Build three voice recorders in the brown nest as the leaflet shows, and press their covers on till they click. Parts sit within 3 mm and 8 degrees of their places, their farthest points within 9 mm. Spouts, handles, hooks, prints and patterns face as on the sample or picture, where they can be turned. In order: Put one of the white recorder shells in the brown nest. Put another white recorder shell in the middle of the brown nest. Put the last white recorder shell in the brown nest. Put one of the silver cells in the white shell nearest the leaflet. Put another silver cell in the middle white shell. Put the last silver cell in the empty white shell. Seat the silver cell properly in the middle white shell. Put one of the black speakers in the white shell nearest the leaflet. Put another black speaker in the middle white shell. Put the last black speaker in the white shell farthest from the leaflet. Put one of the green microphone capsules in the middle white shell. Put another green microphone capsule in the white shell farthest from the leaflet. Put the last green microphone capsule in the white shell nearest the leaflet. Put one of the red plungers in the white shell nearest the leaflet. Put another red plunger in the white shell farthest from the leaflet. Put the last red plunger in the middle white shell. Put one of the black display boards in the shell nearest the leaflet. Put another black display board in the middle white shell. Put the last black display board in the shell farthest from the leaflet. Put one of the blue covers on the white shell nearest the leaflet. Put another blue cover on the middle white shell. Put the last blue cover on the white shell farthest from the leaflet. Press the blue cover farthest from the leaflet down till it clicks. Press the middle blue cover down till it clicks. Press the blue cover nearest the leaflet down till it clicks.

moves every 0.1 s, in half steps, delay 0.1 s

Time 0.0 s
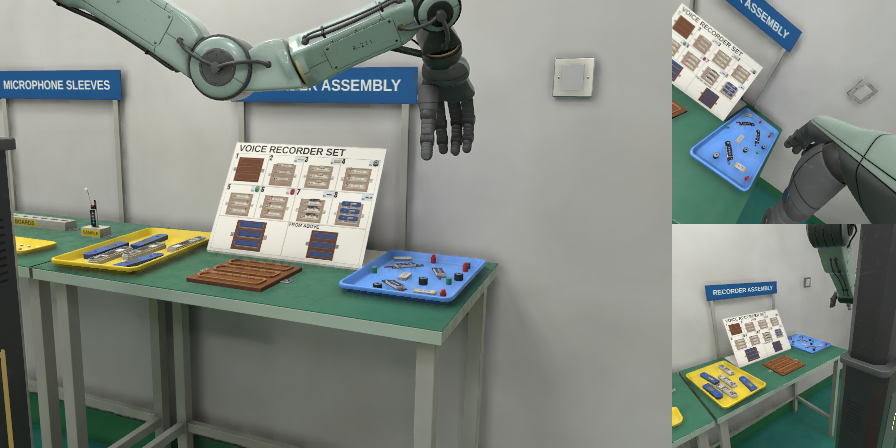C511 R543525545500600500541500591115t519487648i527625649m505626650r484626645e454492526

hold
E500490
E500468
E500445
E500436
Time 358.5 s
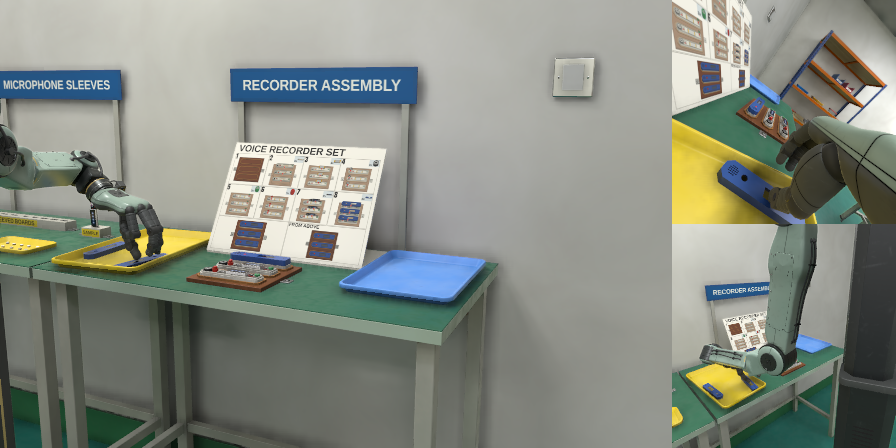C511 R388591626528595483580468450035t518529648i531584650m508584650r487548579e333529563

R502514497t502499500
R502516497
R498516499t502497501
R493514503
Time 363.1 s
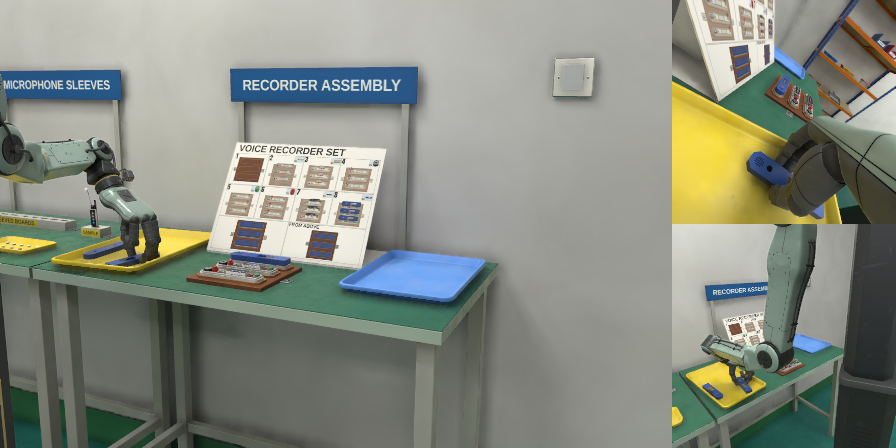C511 R381597638500600500585500447028t520532649i530579650m509579650r487548575e334529567

Rr500501497
hold
R501498498r500501497
R501492498
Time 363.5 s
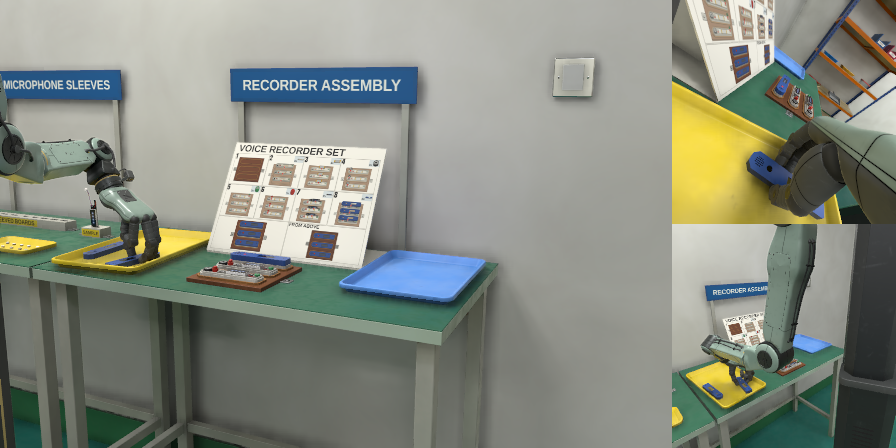C511 R381597638500600500585500447028t520532649i531579650m508579650r487549571e334529567

R504476498500496500500r500501497
R509454497500492500500
R524446490500482500500
R547454481500464500500i499495498r500502499
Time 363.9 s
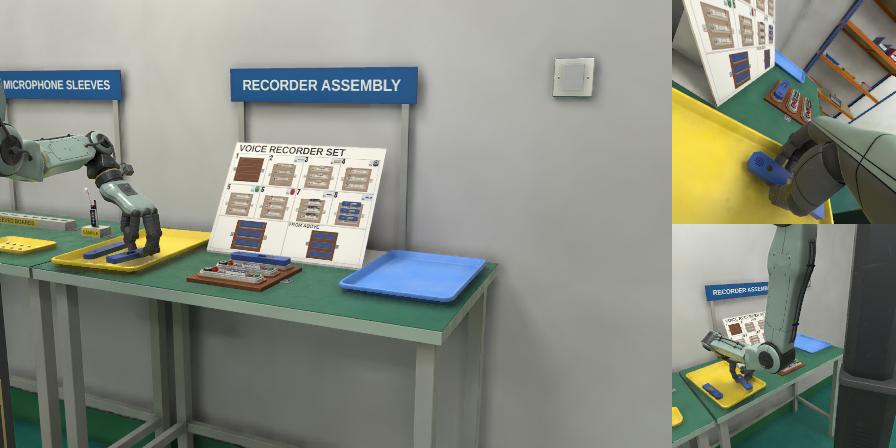C511 R382591637500600500586500450028t520532649i531579650m508579650r487550568e334529565

R564468473498452499500
R572484469498448499500
R572498469500446500500
R567502473501448498500
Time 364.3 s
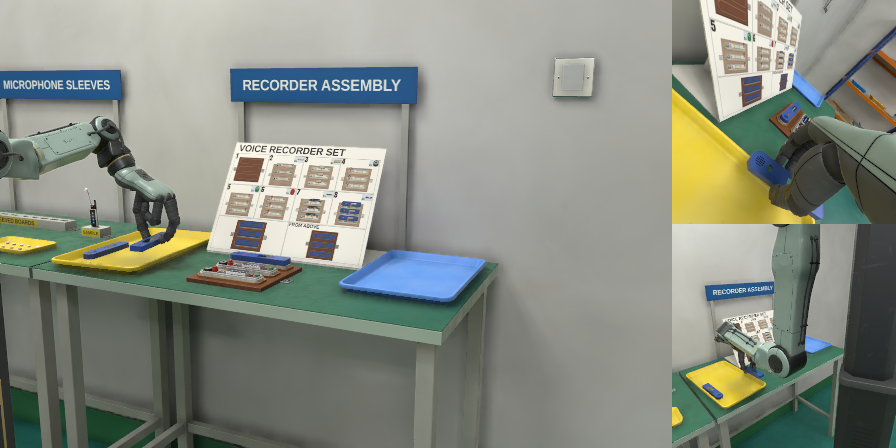C511 R395584632499600499598501481028t520532649i531579650m508579650r487552567e333530554

R564500473502450497500
R561500474501452498500
R557500476501456498500
R553500478501460498500
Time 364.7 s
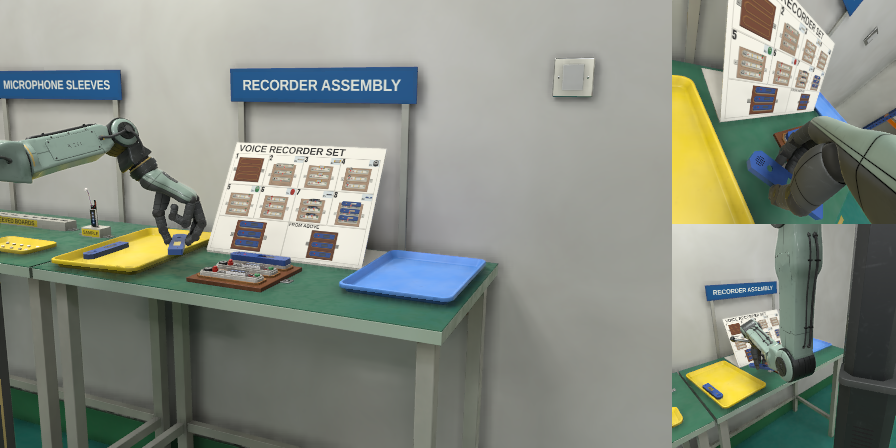C511 R409584626499600499598501519028t520532649i531579650m508579650r487552567e329530548

R553502478501460498500
R553502478501460498500
R553500478501462498500
R551498479501462498500
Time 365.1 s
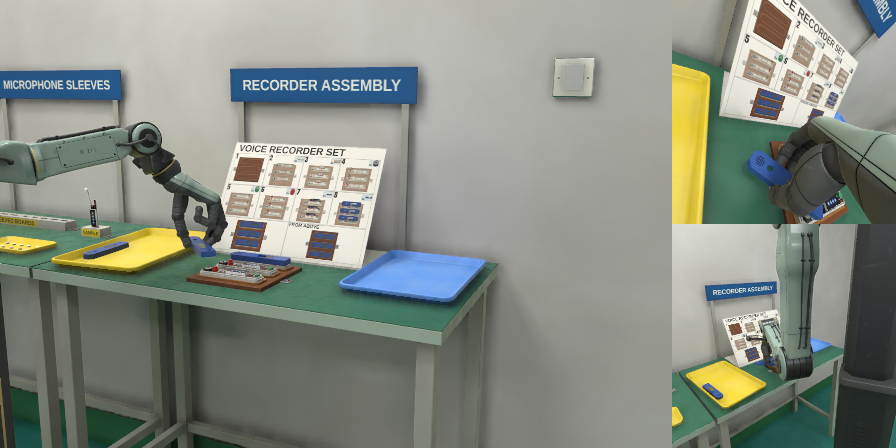C511 R421584621499600499587501549028t520532649i531579650m508579650r487552567e330530549

R552500477501460498500
R555500477498458499500
R556500478498458499500
R555502479500460500500
